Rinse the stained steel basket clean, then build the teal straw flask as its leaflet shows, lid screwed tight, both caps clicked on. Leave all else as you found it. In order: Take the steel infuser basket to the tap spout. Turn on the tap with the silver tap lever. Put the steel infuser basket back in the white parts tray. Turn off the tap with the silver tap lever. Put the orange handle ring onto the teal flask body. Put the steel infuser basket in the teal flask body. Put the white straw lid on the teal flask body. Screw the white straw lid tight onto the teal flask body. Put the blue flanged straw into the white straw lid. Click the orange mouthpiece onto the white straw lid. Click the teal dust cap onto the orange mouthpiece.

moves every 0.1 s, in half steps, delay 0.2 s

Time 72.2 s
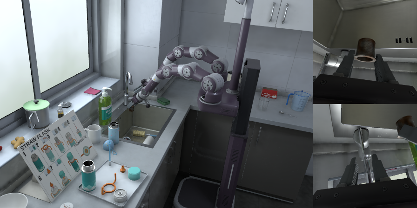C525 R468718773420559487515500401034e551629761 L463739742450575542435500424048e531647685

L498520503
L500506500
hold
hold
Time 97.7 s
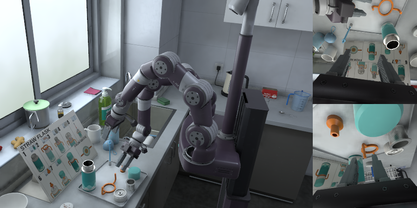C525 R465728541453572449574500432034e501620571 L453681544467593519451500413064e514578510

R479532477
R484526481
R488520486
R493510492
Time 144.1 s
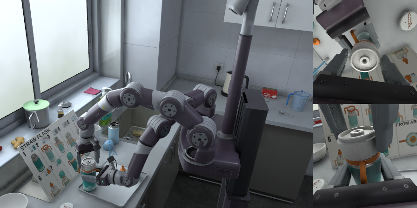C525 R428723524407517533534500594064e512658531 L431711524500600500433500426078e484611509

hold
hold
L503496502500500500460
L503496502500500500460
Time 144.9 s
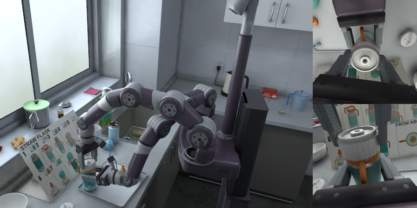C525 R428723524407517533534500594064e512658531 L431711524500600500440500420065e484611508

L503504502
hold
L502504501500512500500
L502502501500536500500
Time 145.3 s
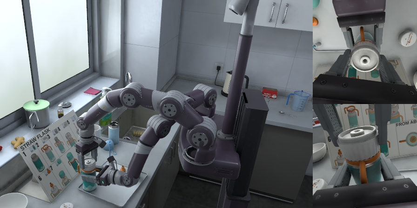C525 R428723524407517533533500594064e512658531 L431711524500600500440500420065e484611508

L502502501500556500500
L502502501500564500500
L502504501500566500500
L502502501500566503500
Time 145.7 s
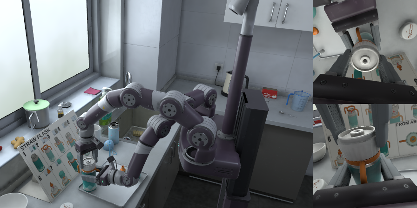C525 R427723524407517533534500594064e512658531 L431711524501600500419501441065e484612508

L502502501500566503500
L502502501499568502500
L500502500499562502500
L500502500499544502500
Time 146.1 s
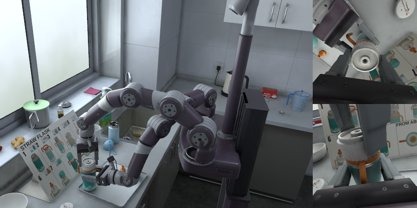C525 R428723524407517533534500594064e512658531 L431711524501600500400501493065e484612509

L500502500499532502500
L500502500499528502500
L500502500500526503500
L500502500500526503500
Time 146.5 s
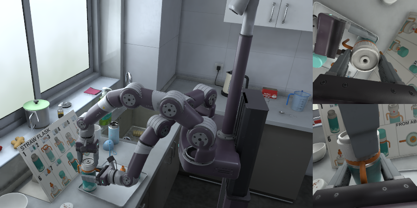C525 R427723524407517533534500594064e512658531 L431711524501600500402501520065e484612509

L500502500499528502500
L499502502499528502500
L499502502499526502500
L500502500500526503500
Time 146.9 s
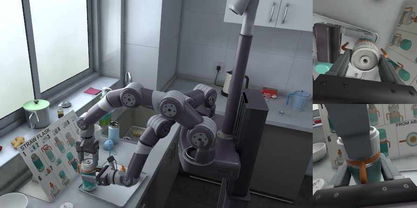C525 R427723524407517533534500594064e512658531 L432711524501600500408501539065e484612509

L500502500500528503500
L500502500500530503500
L499502502499528502500
R502498501500500500500 L502498501500496500500
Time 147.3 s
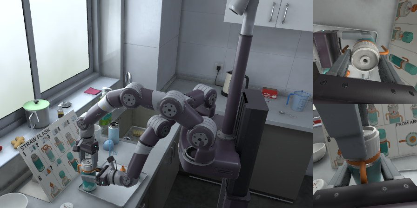C525 R427723524408517534535500594064e512658531 L432711524501600500417501555065e484611508

hold
R503498502 L503498502
hold
hold
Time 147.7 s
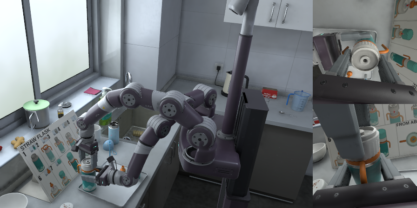C525 R427723524407517533533500594064e512658531 L431711524501600500416501555065e484611508

hold
hold
hold
hold
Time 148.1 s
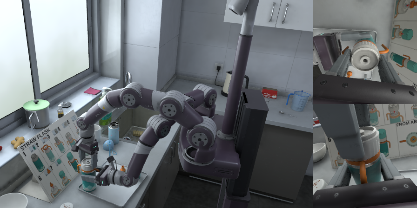C525 R427723524407517533533500594064e512658531 L431711524501600500416501555065e484611508

hold
hold
hold
hold
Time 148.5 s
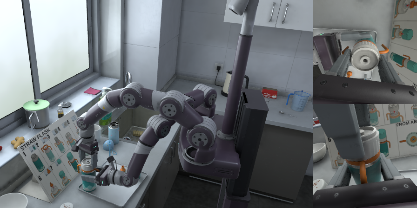C525 R427723524407517533534500594064e512658531 L431711524501600500416501555065e484611508

hold
hold
hold
hold
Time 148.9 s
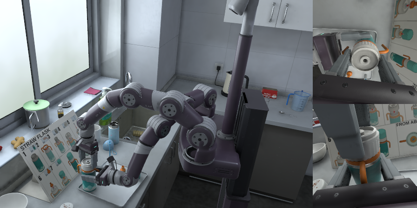C525 R427723524407517533534500594064e512658531 L431711524501600500416501555065e484611508

hold
R503498502500502500517 L503498502500498500513
hold
hold
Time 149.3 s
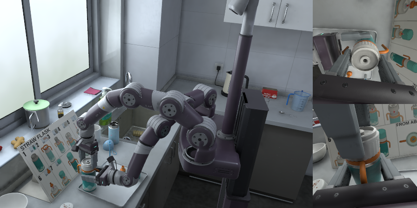C525 R427723524407517533534500594067e512658531 L431711524501600500416501555065e484611509

hold
hold
R521492495
R548486485
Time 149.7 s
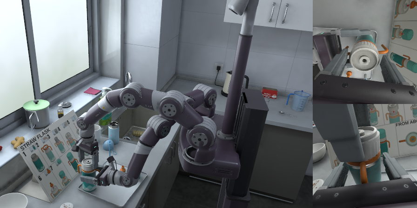C525 R427723524407517534534500594081e512658531 L432711524501600500416501554078e484611509

R566482481500502500500
R571482480
R570484489505498494500
R566488504509492484500
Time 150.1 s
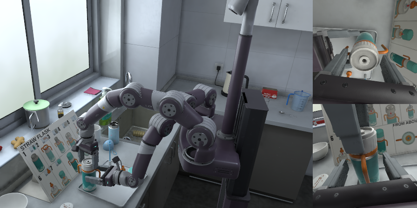C525 R440720520408517534535500594081e517651525 L432711524501600500416501554078e484611508

R555496530517484470500
R545506557525474459500
R540510577527464456500 L505480511500498500500
R541510582527458456500 L509458521500494500500
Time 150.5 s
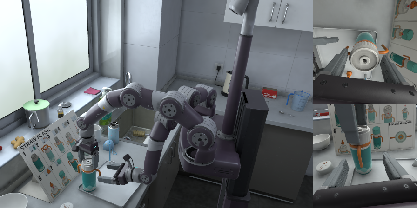C525 R451720525409532525520483596081e519636525 L432711524501600500416501554078e484612509

R542506585526456462500 L520458547499488502500
R541498590520458470500 L531474572499482502500
R536484593514470478500 L538486587500478500500
R528468594509484487500 L537490592500476500500
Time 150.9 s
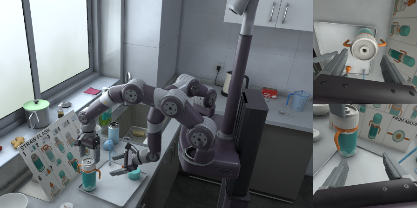C525 R459721540415552507486465593081e510622541 L434704531500600500412500548078e488606513

R518458595506496492500e473448587 L537490592500476500500e510504527
R513452594504504495500 L538490590500478500500
R510448594504508498500 L537490589500478500500
R510446594504510498500 L536492586502478501500
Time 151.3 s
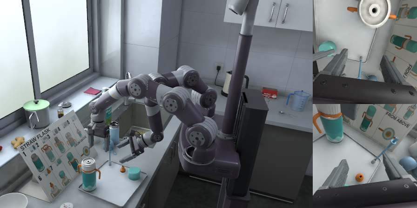C525 R464714560420560501473462588081e505610559 L442702551500600500405500532078e493606524

R509446593501512498500 L530492574502480501500
R509446593501514498500 L524492555503484500500
R509446593504512498500 L515496531501492498500
R508446590503512500500
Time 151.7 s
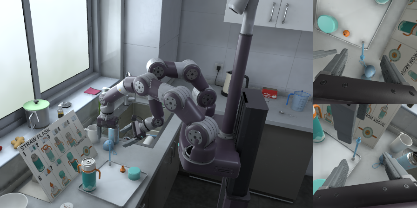C525 R466701583421561509480461590081e508598577 L450700570500600500401500515078e497608532

R508454578503510500500 L503498500
R506464559503508500500 L502498497502500501500
R504478535
R503490512500504500500
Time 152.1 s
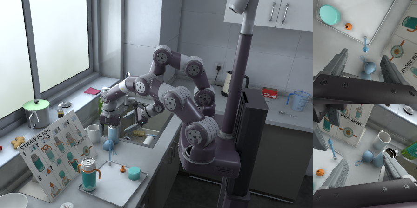C525 R467692600422561515486459590081e515588590 L450700571500600500401500514078e497609533

hold
hold
hold
hold
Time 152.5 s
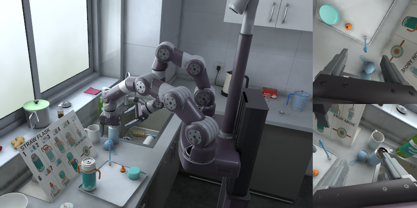C525 R467691602423561516487459590081e516587591 L450700571500600500401500514078e497609533

hold
R501498496 L501498496
L502498494
hold
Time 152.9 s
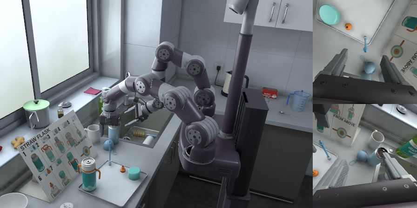C525 R467691602423561517487459590081e516587591 L450700571500600500401500514078e497609533

hold
hold
L501518498500500500460
L500538497500500500460
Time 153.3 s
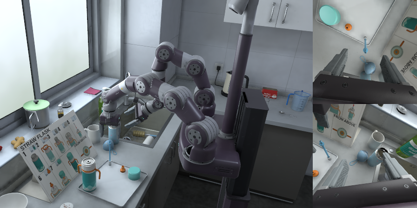C525 R467691602423561517487459590081e516587591 L450700571500600500401500514078e497608533

L500540497500500500476
L500532497
L502518497
hold
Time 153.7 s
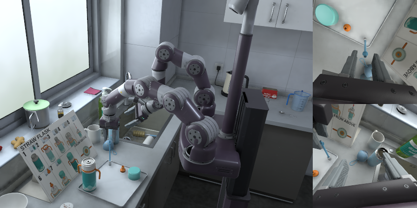C525 R467691602423561517487459590081e516587591 L450708570500600500401500514036e495614534

hold
hold
L501498498500500500464
hold
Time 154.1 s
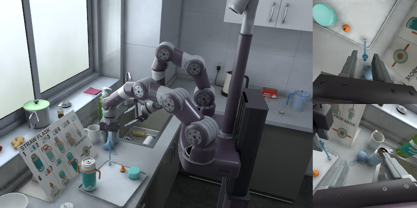C525 R467691602423561517487459590081e516587591 L450709570500600500401500514036e495614534

hold
hold
hold
hold
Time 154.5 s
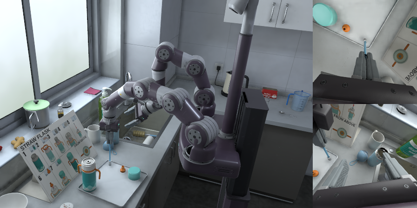C525 R467691602423561517487459590081e516587591 L450709570500600500401500514005e495614534

R502494497 L501494498
R501484498e498488499 L501484498e500488500
R501470498e494472501 L502468497e500472500
R501456498e494458501 L503454500e497456500
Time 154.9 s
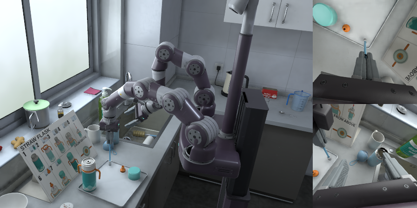C525 R467689602423561517487459590081e516586591 L450708570500600500401500514005e495613534

R502446497e500448500 L503446500e497450500
R502440497e507442498 L502440497e501448498
R502444497e506448499 L502444497e500452497
R501452498e500454500 L502452497e498456499
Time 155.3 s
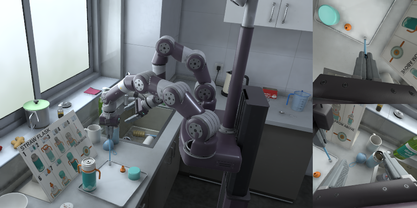C525 R467680602423561517487459590081e517575591 L450698571500600500401500514005e496602534

R501454498e497456500 L501456498e497458500
R501454498e498456499 L501454498e498458499
R501456498e498460499 L501456498e500460500
R504466498e494468501 L501464498e497466500
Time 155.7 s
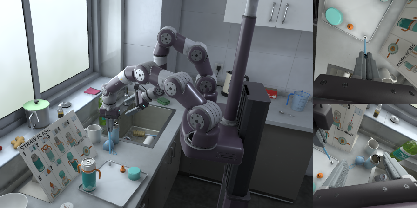C525 R467669602423561517487459590081e517564591 L450688570500600500401500514005e496592534

R504478498e489480502 L501476498e496476502
Le496492502
hold
hold
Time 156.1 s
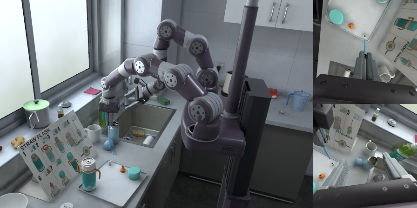C525 R467663602423561517487459590081e515560591 L450681570500600500401500514005e495587534

L504496498
hold
L502488497
L502464497
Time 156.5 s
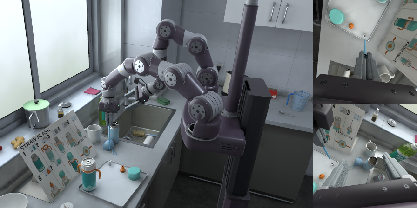C525 R467664602423561517487459590081e516560591 L450682571500600500401500514005e495587534

L501440498
L501430498
L502434494
L497446483500498500500
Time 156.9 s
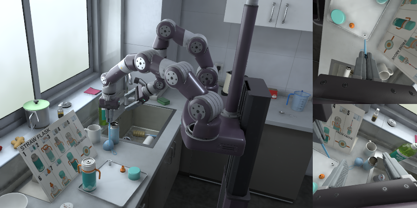C525 R467664602423561517487459590081e516560591 L450671571500600500401500514005e497580533

L489464465500492500500
L477484436500486500500
L470498416498480499500
L466502408500478500500
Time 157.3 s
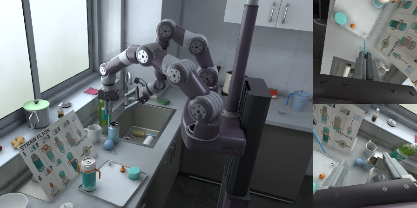C525 R467663602423561517487459590081e516560591 L448663565499600500401499510005e497574527

L467502406500478500500
L469502408498478499500
L467502409499478502500
L469502410499478502500
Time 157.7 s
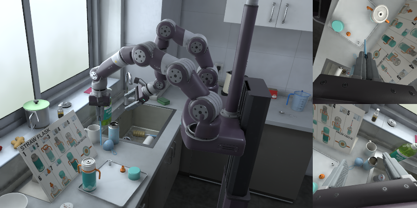C525 R467663602423561517487459590081e516560591 L440664546500600501400500494005e492572517

L473502418500480500500
L477502436498486499500
L486500458497490500500
L494498481
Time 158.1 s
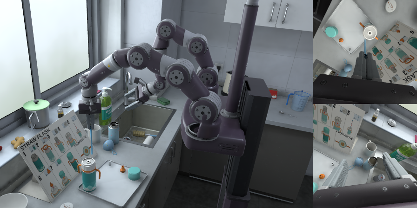C525 R467663602423561517487459590081e516560591 L433665528500600501402501479005e489572508

L501498496
hold
hold
hold
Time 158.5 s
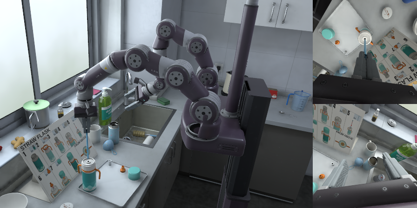C525 R467663602423561517487459590081e516560591 L431665524500600500403500476005e488572507

L503502500
L504508498
L504512498
L504516498
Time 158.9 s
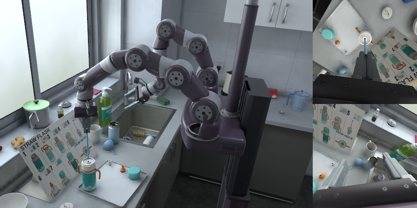C525 R467663602423561517487459590081e516560591 L432666524500600500403500476005e488573507

L503516500
L503518500
L503522500
L501528498
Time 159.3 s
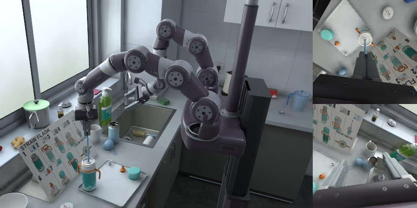C525 R467663602423561517487459590081e516560591 L432670524500600500403500476005e487575507

L501538498
L503546500
L503552500
L503556500
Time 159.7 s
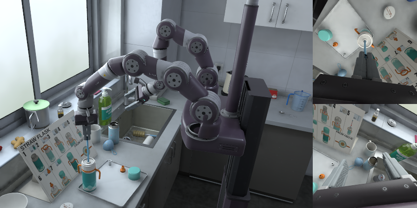C525 R467663602423561517487459590081e516560591 L432679524500600500403500476005e485580508

L504558498
L504558498
L501560498
L501558498
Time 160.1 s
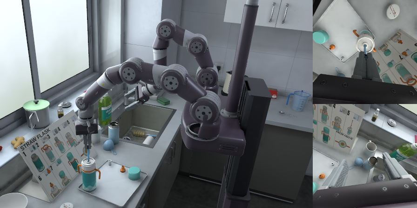C525 R467663602423561517487459590081e516560591 L432692524500600500403500476005e482589509

L503546500
L503534500
L503522500
L501512498
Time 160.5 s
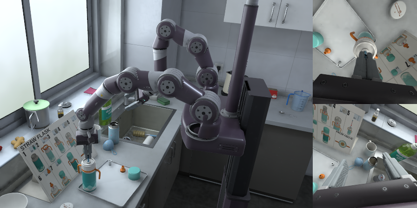C525 R467663602423561517487459590081e516560591 L432702524500600500403500476005e480598509

L504506498
L503504500
hold
hold
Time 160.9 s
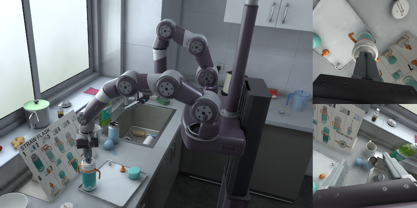C525 R467663602423561517487459590081e516560591 L432705524500600500403500476005e480600509

hold
hold
L501500498500500500525
hold
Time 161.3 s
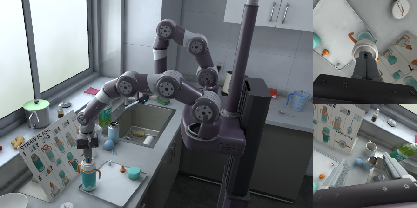C525 R467663602423561517487459590081e516560591 L432705524500600500403500476005e480600509

hold
L503498500
L509482504
L519454514
